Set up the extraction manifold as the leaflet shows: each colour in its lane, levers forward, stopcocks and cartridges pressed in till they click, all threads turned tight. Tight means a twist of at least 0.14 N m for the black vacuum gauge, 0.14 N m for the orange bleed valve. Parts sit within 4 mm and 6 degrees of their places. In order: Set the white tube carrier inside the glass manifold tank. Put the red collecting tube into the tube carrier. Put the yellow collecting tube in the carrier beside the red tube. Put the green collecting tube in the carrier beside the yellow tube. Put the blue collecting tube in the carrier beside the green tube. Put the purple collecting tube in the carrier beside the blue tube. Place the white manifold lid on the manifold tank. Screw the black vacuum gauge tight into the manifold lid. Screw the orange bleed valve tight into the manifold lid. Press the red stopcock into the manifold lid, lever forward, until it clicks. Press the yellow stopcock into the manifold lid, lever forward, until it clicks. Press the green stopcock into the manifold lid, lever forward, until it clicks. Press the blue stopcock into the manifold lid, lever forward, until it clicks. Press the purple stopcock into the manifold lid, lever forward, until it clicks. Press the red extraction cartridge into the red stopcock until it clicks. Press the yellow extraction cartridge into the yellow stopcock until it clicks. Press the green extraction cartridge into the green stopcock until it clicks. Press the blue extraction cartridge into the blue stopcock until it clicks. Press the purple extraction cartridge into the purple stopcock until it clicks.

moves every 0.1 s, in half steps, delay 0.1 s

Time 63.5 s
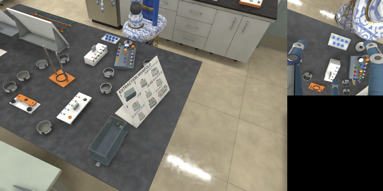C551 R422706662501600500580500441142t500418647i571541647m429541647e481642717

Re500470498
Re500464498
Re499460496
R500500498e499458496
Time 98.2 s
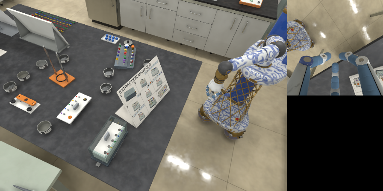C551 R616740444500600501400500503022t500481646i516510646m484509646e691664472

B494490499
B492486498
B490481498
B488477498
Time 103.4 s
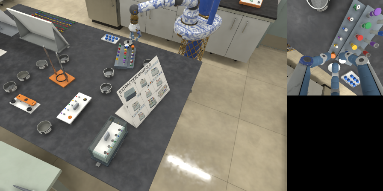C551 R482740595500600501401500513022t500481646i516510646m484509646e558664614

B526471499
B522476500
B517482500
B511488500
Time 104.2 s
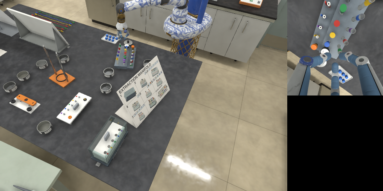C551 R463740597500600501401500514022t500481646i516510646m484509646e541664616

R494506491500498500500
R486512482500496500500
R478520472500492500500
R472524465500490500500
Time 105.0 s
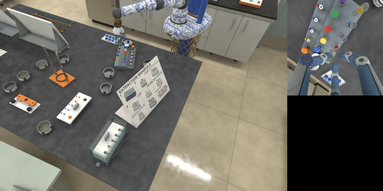C551 R456746588500600501400500506022t500481646i516510646m484509646e531676620

hold
hold
hold
hold
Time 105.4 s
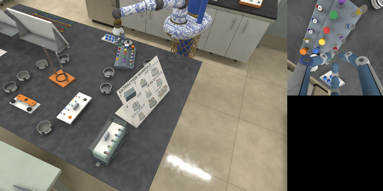C551 R456746588500600500400500506022t500481646i516510646m484509646e531676620

R498498500
hold
hold
hold
R502518500
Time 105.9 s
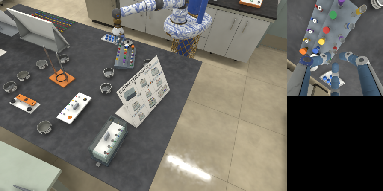C551 R456746588500600500400500506022t500481646i516510646m484509646e530676620

R502534500
R502540498
R500536500
R500528500
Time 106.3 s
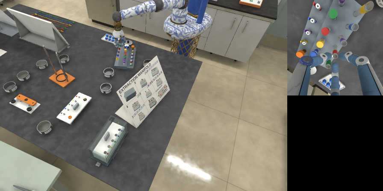C551 R456754588500600500400500506022t500481646i516510646m484509646e531679619

R500518500
R500508500
hold
hold
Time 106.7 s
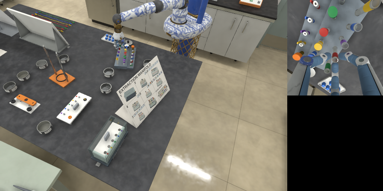C551 R456756588500600500400500506022t500481646i516510646m484509646e530680619

Rt500505500i496498500m504498500
hold
Rt500505500i496497500m504498500
Rt500505500i496497500m504498500
Rt500503500i496497500m504498500
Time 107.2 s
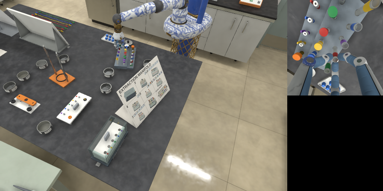C551 R456756588500600500400500506013t500486647i513507647m487508647e531680618

Rt500504498i494497497m505497497
Rt500508495i488493493m511493493
Rt500512493i484491489m516490489
Rm516491490
hold
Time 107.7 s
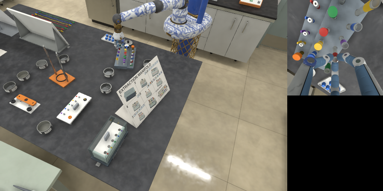C551 R456756588500600500400500506010t500487646i511506646m488506646e530680619

Rm515492491
hold
hold
R500488500
R500472502
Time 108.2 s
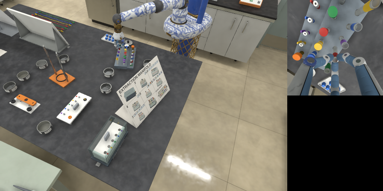C551 R456756588500600500400500506010t500487646i511506646m488506646e531680619

R500452502
R500436500
R500418502
R503402504500498500500
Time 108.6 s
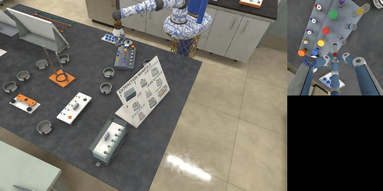C551 R456744588500600500400500506010t500487646i511506646m488506646e531674620

R514398507502484500500
R528406515502464500500e532442497
R539430518500446500500e550434487
R543454518500434500500
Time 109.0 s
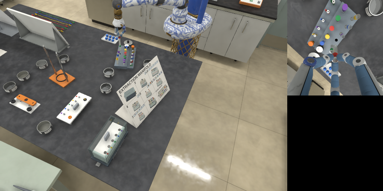C551 R460724590499600500401499487010t500487646i511506646m488506646e537662621

R526470507502434500500
R507476494504442499500
R497486495502464500500
hold
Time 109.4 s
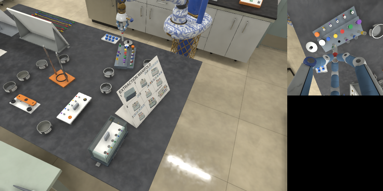C551 R464717591499600500416499446010t500487646i511506646m488506646e540657621

hold
hold
hold
R500500500
Ri486492491m516493490
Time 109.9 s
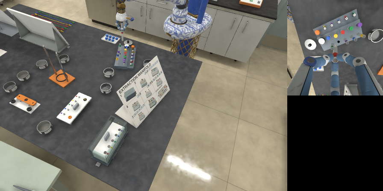C551 R464717591499600500417500444010t500487646i511506646m488506646e540657621

B498503500
B496508500
B494512499
B491515499
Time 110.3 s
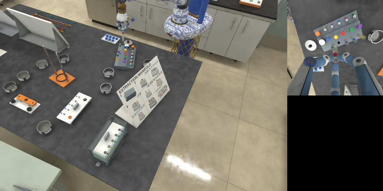C551 R467717589499600500417500444010t500487646i512506646m489507645e543657620

B489519499
B487523500
Ri484493491m514492491 B485526500
B483529499
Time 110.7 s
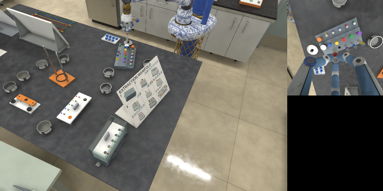C551 R477717586499600500417500444010t500487646i512506646m489507646e553657617

B482532498
B481535499
B479537499
B478539499
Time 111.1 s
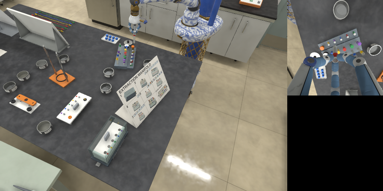C551 R493717582499600500417500445010t500488646i511507646m489507646e569657612

B477541498
B476542498
B475543499
B475544499
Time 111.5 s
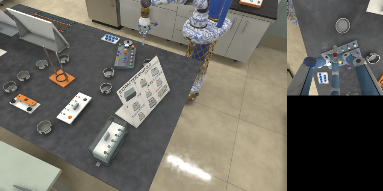C551 R512717576499600500416500445010t500488646i511507646m489507646e589657606

B476544498
B476544498
B475543499
B476542499
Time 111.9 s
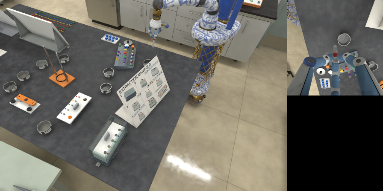C551 R532717570499600500416500446010t500488646i511507646m489507646e609657600

B477541499
B478539499
B479537498
B480535498
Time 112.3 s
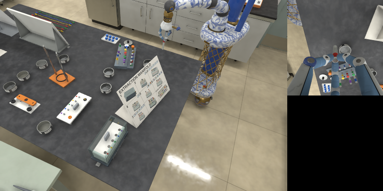C551 R551717565499600500416499446010t500488646i511507646m489507646e627657594

B481532499
B483530499
B485527499
B487523499
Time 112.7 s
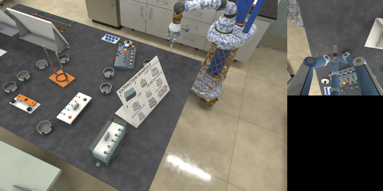C551 R565717560499600500416499446010t500488646i511507646m489507646e641657589

B489519500
B491515500
B494512500
B496508500
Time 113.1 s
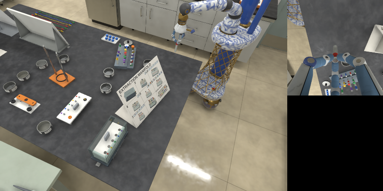C551 R572717558499600500416499446010t500488646i511507646m489507646e649657587

B498504500
B500503499
B504508498
B508516497
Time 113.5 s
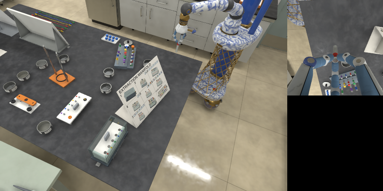C551 R573717557499600500416499446010t500488646i511507646m489507646e650657585

B512523496
B515530495
B518536494
B522543493
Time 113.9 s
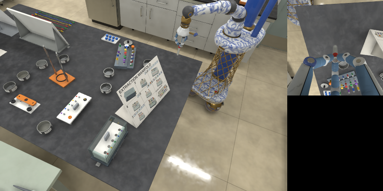C551 R576717545499600500415499448010t500488646i511507646m489507646e653657573

B525548492
B527553490
B528557490
B530560490
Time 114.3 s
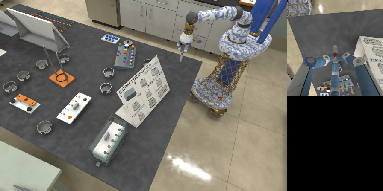C551 R579717525499600500413500450010t500488646i511507646m489507646e657657550

B532562489
B533564489
B532564489
B532563489
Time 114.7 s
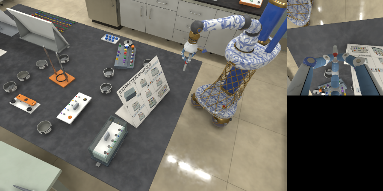C551 R583717499499600500412500453010t500488646i511507646m489507646e661657522

B531562489
B530560490
B528556491
Ri484493490 B526551491
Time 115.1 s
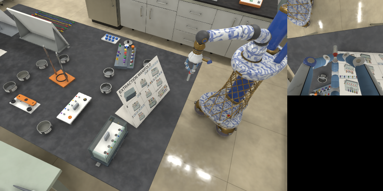C551 R585717475499600500410500456010t500488646i511507646m489507646e665657496

B523547492
B521541493
B518535494
B514528495
